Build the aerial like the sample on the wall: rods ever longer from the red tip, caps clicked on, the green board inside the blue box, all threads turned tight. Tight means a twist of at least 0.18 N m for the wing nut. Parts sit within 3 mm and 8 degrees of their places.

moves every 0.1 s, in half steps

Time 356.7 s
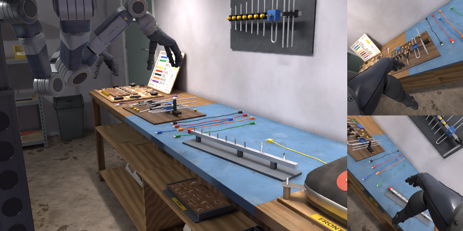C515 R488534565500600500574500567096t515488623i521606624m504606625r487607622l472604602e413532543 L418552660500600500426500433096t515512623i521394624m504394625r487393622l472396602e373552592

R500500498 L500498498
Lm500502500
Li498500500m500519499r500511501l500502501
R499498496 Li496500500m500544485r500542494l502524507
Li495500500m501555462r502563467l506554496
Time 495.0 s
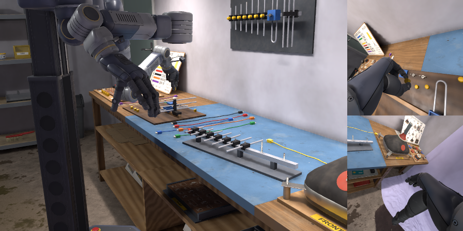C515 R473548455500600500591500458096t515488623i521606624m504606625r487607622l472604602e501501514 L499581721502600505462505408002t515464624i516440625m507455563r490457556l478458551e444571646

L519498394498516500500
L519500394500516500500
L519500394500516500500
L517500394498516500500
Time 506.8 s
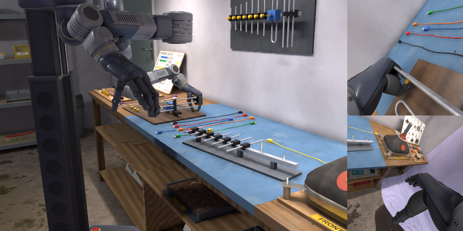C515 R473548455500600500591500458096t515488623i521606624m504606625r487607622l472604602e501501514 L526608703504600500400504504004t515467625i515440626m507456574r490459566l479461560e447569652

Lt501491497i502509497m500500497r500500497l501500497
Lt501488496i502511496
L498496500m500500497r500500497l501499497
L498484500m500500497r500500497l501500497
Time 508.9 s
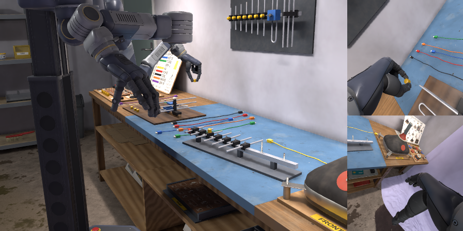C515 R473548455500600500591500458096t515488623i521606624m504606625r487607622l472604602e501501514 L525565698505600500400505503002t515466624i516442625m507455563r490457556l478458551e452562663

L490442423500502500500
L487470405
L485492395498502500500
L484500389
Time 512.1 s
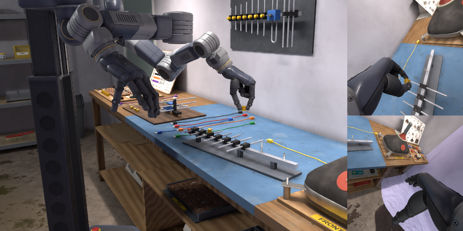C515 R473548454500600500591500458096t515488623i521606624m504606625r487607622l472604602e501501514 L555568528504600499401504515002t516465624i516441626m507455563r490457556l478458551e494539601

L504568497
L501568504
L501566504
L499564504t500490497i502512496
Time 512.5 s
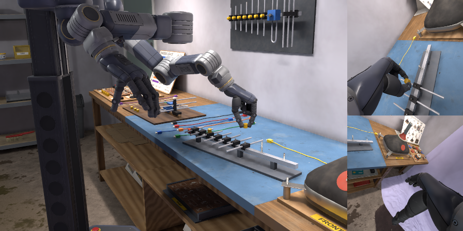C515 R473548455500600500591500458096t515488623i521606624m504606625r487607622l472604602e501501514 L556582527504600499401504515002t516465624i516441626m507455563r490457556l478458551e491543601

L496554503
L498530502
L498508502
hold
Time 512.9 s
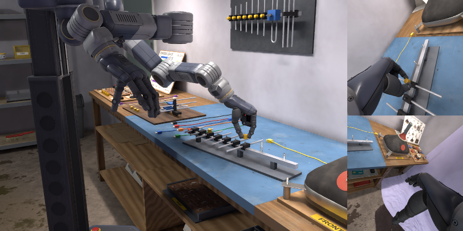C515 R473548454500600500591500458096t515488623i521606624m504606625r487607622l472604602e501501514 L556590527504600499401504515002t516465624i516441625m507455563r490457556l478458551e489545601

hold
hold
hold
L499498504
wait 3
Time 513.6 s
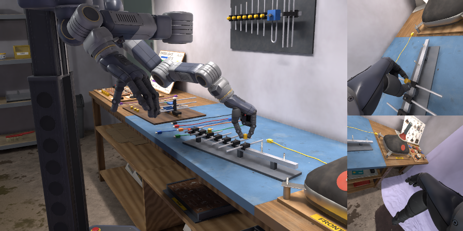C515 R473548455500600500591500458096t515488623i521606624m504606625r487607622l472604602e501501514 L556590527504600499401504515002t516465624i516441625m507455563r490457556l478458551e489546602

L498506502
L497512505502500498500
L497514505
L498510502
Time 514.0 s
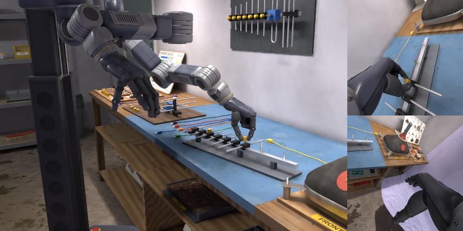C515 R473548454500600500591500458096t515488623i521606624m504606625r487607622l472604602e501501514 L556593528505600500401505515002t516465624i516441625m507455563r490457556l478458551e489546602

L498510502
L498510502
hold
hold
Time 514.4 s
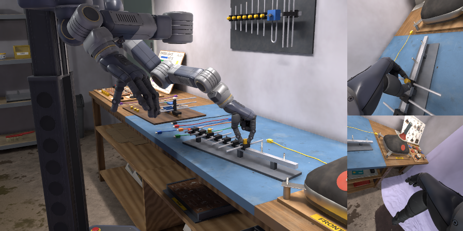C515 R473548454500600500591500458096t515488623i521606624m504606625r487607622l472604602e501501514 L556594528505600500401505515002t516465624i516441625m507455563r490457556l478458551e488547601

hold
Lt500495499i501506498
Lt501500500i500501500
Lt500501500i500498500
Lt500502500i500497500
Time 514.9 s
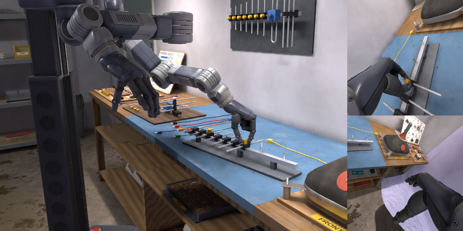C515 R473548454500600500591500458096t515488623i521606624m504606625r487607622l472604602e501501514 L556594528505600500401505515004t516467625i516440626m507455563r490457556l478458551e488547601

Lt500503500i500496500
Lt499507500i499493500m500500502r500501502l500501501
Lt499505500m500499504r500503503l500500503
Lm500501504r500502506l500501504
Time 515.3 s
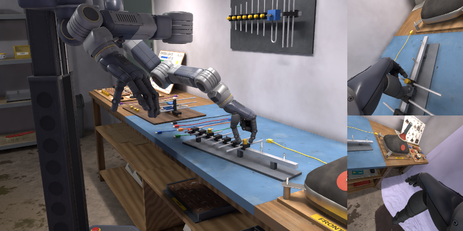C515 R473548454500600500591500458096t515488623i521606624m504606625r487607622l472604602e501501514 L556594528505600500401505515013t515473625i515433626m507455565r490459558l478459552e488547601

Li500499500m500502507r500501504l501503504
Lr500500503l501502505
L498484502m499499504r500500502
L499456504m499500502r500500502
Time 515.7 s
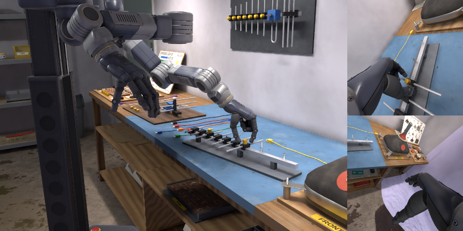C515 R473548454500600500591500458096t515488623i521606624m504606625r487607622l472604602e501501514 L556593528505600500401505515014t515473625i515432626m507456571r490460562l478461558e488546602

L491438520m500500502r500500502l500500502e514496522
L480440550500502500500m500500502r500500502
L468458578m500500502r500500502
L461478595500502500500
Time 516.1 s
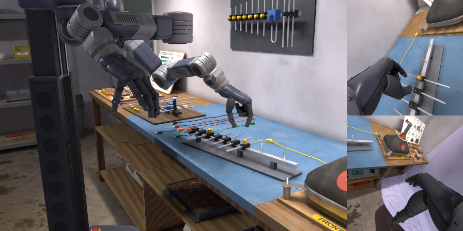C515 R473548454500600501591501458096t515488623i521606624m504606625r487607622l472604602e501501514 L553582537506600499401506515014t515473625i515432626m506456573r490460565l478461560e489550611

L458494604r500500501
L459500608502502502500
L456500606502504502500
L456500606e432542566
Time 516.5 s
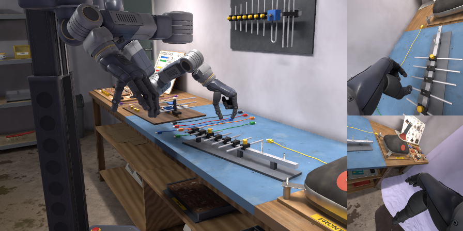C515 R473548455500600500591500458096t515488623i521606624m504606625r487607622l472604602e501501513 L544580559506600499402506517014t515473625i515432626m506457574r490460566l478461560e477561627

L457502608500502502500
L459502608500502502500
L459502608
L458502606502504500500
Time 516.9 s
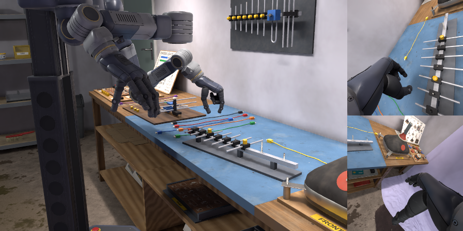C515 R473548455500600500591500458096t515488623i521606624m504606625r487607622l472604602e501501514 L535581582506600499402506519014t515473625i515432626m506457574r490460566l478461560e458570636

L460502606
L463500607500502502500
L465500609500502502500
L465500609
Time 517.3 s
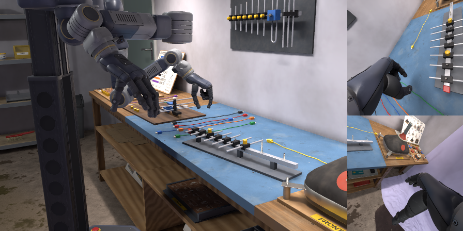C515 R473548455500600500591500458096t515488623i521606624m504606625r487607622l472604602e501501514 L527581605505600498402506521014t515473625i515432626m506457574r490460566l478461560e437573631

L467500609502502502500
L469500608502504502500
L469500608
L471500608500502500500
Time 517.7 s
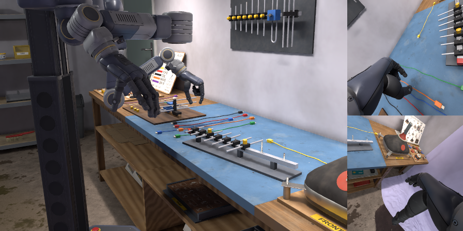C515 R473548455500600500591500458096t515488623i521606624m504606625r487607622l472604602e501501514 L520581629505600499403505523014t515473625i515432626m506457574r490460566l478461560e431573625

L473500610500502500500
L473500612
L475500609500502502500
L477500609500504500500
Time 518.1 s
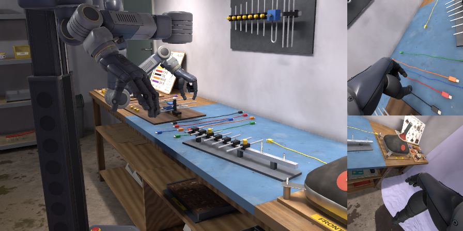C515 R473548455500600500591500458096t515488623i521606624m504606625r487607622l472604602e501501514 L515581653505600499403505524014t515473625i515432626m506457574r490460566l478461560e435574628

L477500611e527496556
L477498611500502502500
L477498611500502502500
L479500611502502500500
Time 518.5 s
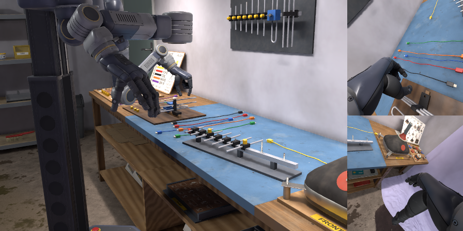C515 R473548455500600500591500458096t515488623i521606624m504606625r487607622l472604602e501501514 L510581677505600498404505526014t515473625i515432626m506457574r490460566l478461560e441572641

L479500611502502500500
L479498609
L481500606500502500500
L480506604
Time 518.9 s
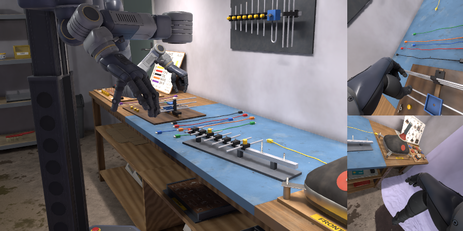C515 R473548455500600500591500458096t515488623i521606624m504606625r487607622l472604602e501501514 L506581701505600498404505528014t515473625i515432626m506457574r490460566l478461560e445567656

L481520594
L484538578502502500500
L489554555e494486525
L493564532
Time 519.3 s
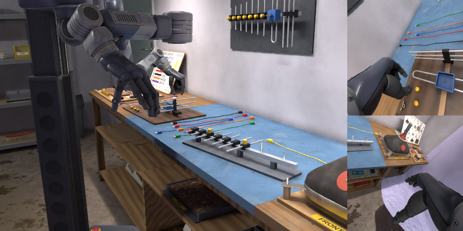C515 R473548455500600500591500458096t515488623i521606624m504606625r487607622l472604602e501501514 L503589718505600498405505529014t515473625i515432626m506457574r490460566l478461560e445562666

L496566513
L498562502
L500544498
L500520498
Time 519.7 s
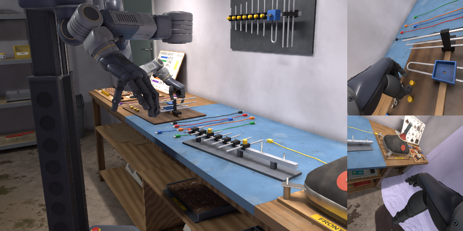C515 R473548455500600500591500458096t515488623i521606624m504606625r487607622l472604602e501501514 L503602720504600498404505529014t515473625i515432626m506457574r490460566l478461560e445563665

hold
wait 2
L498498498
hold
L497498496
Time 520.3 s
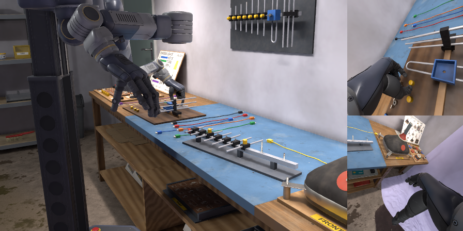C515 R473548455500600500591500458096t515488623i521606624m504606625r487607622l472604602e501501514 L503603720505600499404505529014t515473625i515432626m506457574r490460566l478461560e445563664

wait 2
L498498498
hold
L498500498
L498510498
L500520498
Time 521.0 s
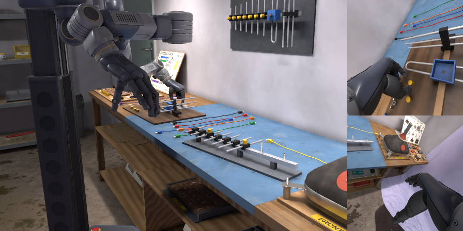C515 R473548455500600500591500458096t515488623i521606624m504606625r487607622l472604602e501501514 L502603720505600499404505529014t515473625i515432626m506457574r490460566l478461560e444563664

L500524498
L498522500
L498512500
hold
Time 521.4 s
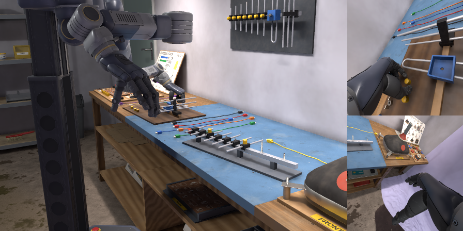C515 R473548455500600500591500458096t515488623i521606624m504606625r487607622l472604602e501501514 L503608720505600499404505529014t515473625i515432626m506457574r490460566l478461560e445563663

hold
Lt500495500i500506500
hold
Lt500495500i500507500
Lt500495500i501507500
